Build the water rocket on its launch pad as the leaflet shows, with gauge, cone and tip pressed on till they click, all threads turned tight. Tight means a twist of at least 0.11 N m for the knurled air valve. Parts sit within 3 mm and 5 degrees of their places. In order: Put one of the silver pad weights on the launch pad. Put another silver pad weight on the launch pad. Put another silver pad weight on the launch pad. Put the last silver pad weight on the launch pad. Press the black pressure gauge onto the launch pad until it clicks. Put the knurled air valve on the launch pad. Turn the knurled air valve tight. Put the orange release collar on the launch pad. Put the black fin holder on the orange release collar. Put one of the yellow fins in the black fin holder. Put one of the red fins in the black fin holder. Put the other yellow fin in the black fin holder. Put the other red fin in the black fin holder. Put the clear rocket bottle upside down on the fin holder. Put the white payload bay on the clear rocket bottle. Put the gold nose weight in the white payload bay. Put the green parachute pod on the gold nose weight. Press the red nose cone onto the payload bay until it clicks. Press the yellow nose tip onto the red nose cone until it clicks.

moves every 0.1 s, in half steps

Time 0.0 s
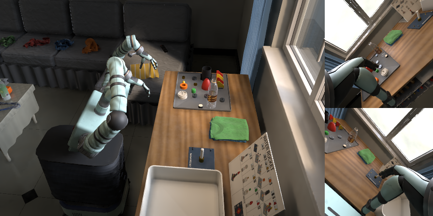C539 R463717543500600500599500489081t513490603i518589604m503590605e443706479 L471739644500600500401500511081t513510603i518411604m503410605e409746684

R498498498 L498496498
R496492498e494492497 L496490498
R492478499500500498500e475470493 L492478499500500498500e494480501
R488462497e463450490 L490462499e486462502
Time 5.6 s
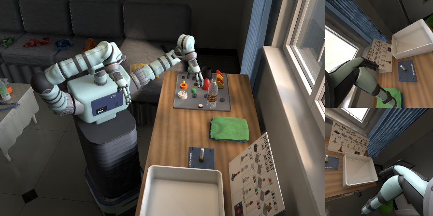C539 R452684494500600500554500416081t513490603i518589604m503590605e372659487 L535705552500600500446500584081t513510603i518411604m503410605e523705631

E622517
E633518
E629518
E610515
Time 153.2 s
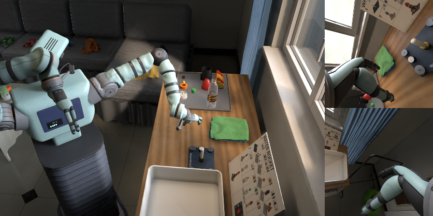C539 R421651417500600500553500415081t513490603i518589604m503590605e336623422 L533762531493590543401499485070t512502605i518419606m504419605e490674562

hold
hold
B498501500
B494505500
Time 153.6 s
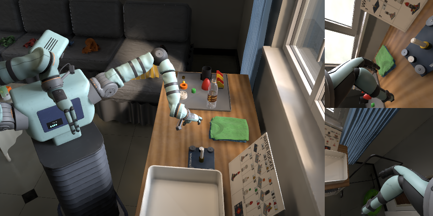C539 R421651417500600500553500415081t513490603i518589604m503590605e336623423 L533762532493590543401500485070t512502605i518419606m504419605e490673562

B487511500
B479517500
B472522500
B467526500
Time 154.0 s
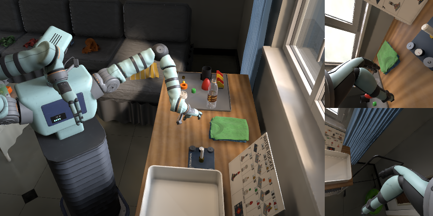C539 R422651431500600500553500415081t513490603i518589604m503590605e337622434 L535762545493590543401500485070t512502605i518419606m504419605e491672573

B462531500
B457535500
L500498500 B452538500
B450540500
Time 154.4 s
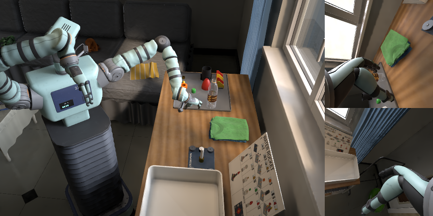C539 R425651456500600500553500415081t513490603i518589604m503590605e340623458 L538762570493590543401499485070t512502605i518419606m504419605e494673597

B448542500
B447543500
B447542500
B448541500
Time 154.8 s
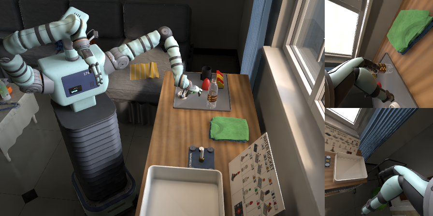C539 R429650487500600500553500415081t513490603i518589604m503590605e344623488 L542762601493590543401499485070t512502605i518419606m504419605e497673627

B450540500
B452538500
B456535500
B462531500
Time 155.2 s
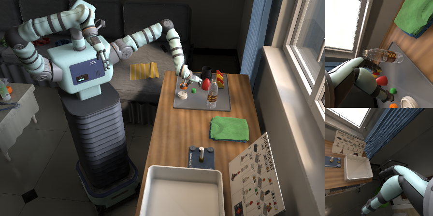C539 R432650513500600500553500415081t513490603i518589604m503590605e347623514 L544762627493590543401499485070t512502605i518419606m504419605e501674654

B467526500
B473522500
B479517499
B486511499
